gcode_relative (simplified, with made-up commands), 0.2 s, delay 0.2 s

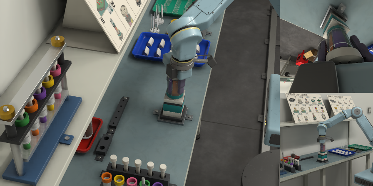R 467 314 130, 1 0 -100, 66 -75 1, 56. Camera 310 1399 1001, 19 -75 -63, -97 -25 0

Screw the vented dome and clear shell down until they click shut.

G91 G1 X11.4 Y0.3 Z0.0 A0.0 B0.0 C-23.6 S47.9
